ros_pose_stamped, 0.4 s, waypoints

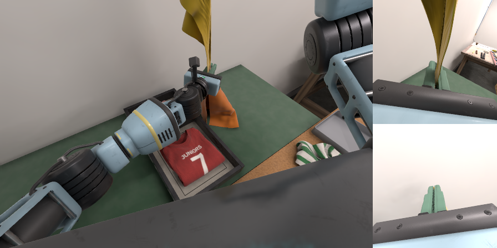R 582 -169 1503, 94 30 -14, 30 -95 -1, 2. L 618 -245 1044, 77 -63 -6, -64 -77 0, 3. Base. Head -15 52. Camera 130 -19 1398, 59 -16 -79, -26 -97 0
right_pose: {position: {x: 0.5820, y: -0.1686, z: 1.5034}, orientation: {x: -0.745, y: -0.112, z: -0.649, w: 0.105}}
right_gripper: {position: 0.0019}
left_pose: {position: {x: 0.6182, y: -0.2450, z: 1.0438}, orientation: {x: 0.684, y: -0.247, z: 0.646, w: 0.230}}
left_gripper: {position: 0.0034}
base: {forward: 0.0000, left: 0.0000, turn_left: 0.000}
head: {pan: -0.263, tilt: 0.909}

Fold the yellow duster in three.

right_pose: {position: {x: 0.5822, y: -0.1683, z: 1.5060}, orientation: {x: -0.737, y: -0.113, z: -0.658, w: 0.106}}
right_gripper: {position: 0.0003}
left_pose: {position: {x: 0.6185, y: -0.2440, z: 1.0377}, orientation: {x: 0.690, y: -0.244, z: 0.643, w: 0.225}}
left_gripper: {position: 0.0000}
base: {forward: -0.0007, left: -0.0001, turn_left: 0.000}
